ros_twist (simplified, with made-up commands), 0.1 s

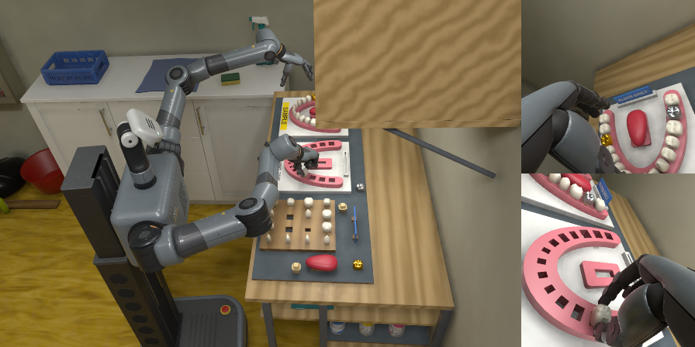R 542 257 72, 2 0 -100, 75 66 2, 10, tips 16 28 123, 25 62 125, 6 45 64, -14 43 56. L 539 625 229, 1 0 -100, -96 -29 -1, 96, tips 17 13 122, 29 -106 123, 6 -107 125, -18 -107 121. Camera 473 -1008 1270, -6 73 -69, 100 -1 -9

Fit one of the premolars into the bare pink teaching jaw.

right_twist: {linear: {x: 0.000, y: 0.000, z: -0.030}, angular: {x: 0.00, y: 0.00, z: 0.00}}
right_gripper: {position: 0.000}
right_thumb: {thumb_x: 0.000, thumb_y: -0.010, thumb_z: 0.000}
right_index: {index_x: -0.001, index_y: 0.012, index_z: 0.006}
right_middle: {middle_x: 0.000, middle_y: 0.000, middle_z: 0.000}
right_ring: {ring_x: 0.000, ring_y: 0.000, ring_z: 0.000}
left_twist: {linear: {x: 0.000, y: 0.000, z: 0.000}, angular: {x: 0.00, y: 0.00, z: 0.00}}
left_gripper: {position: 0.096}
left_thumb: {thumb_x: 0.000, thumb_y: 0.000, thumb_z: 0.000}
left_index: {index_x: 0.000, index_y: 0.000, index_z: 0.000}
left_middle: {middle_x: 0.000, middle_y: 0.000, middle_z: 0.000}
left_ring: {ring_x: 0.000, ring_y: 0.000, ring_z: 0.000}
